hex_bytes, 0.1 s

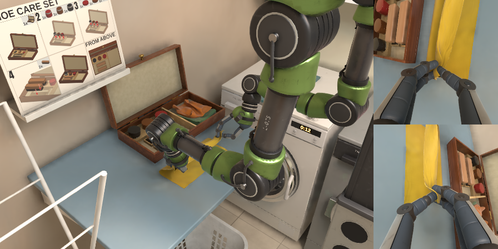R 126 859 1119, -74 67 -7, -60 -60 53, 0, tips 0 -3 143, 12 1 147, -12 1 146. L -46 865 957, -7 83 56, 70 44 -57, 0, tips 0 7 145, 12 -3 148, -12 -4 147. Base. Camera 1815, 0 59 81, 100 1 0

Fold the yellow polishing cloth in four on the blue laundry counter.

7F77B07FF81A7FF811FFF8008008008008008008008008007F283980D7D57E97BCFFF800800800800800800800800800800800800
